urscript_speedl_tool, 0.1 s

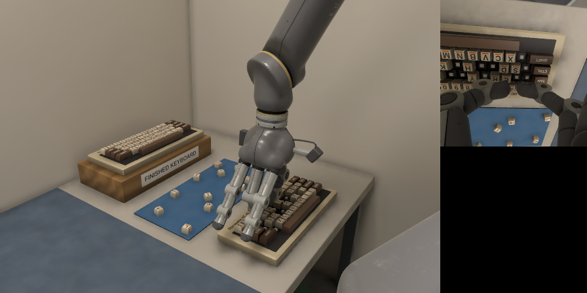R 88 434 671, -4 100 -5, -57 -6 -82, 9, tips 0 -17 157, 30 121 161, 0 15 160, -30 120 161. Camera 497, 0 41 91, 100 0 0

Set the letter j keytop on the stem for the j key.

speedl(in_tool([-0.256, -0.108, -0.008, 0.03, 0.04, -0.46]), a=5)
rq_move(230)
set_thumb([0.000, 0.000, 0.000])
set_index([0.000, 0.000, 0.000])
set_middle([0.000, 0.000, 0.000])
set_ring([0.000, 0.020, -0.016])
